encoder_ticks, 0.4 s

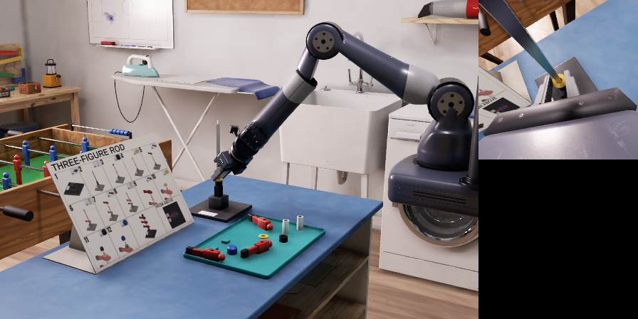R joints -17 70 70 -92 22 -65, 718 119 862, 69 -18 -70, -24 -97 1, 26. Torso joints 588. Base. Camera -308 1640 1407, 51 -82 -26, -85 -53 0
1850,2847,2839,998,2300,1312,26,588,0,0,2048

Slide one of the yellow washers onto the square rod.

1850,2850,2837,997,2301,1314,42,588,0,0,2048
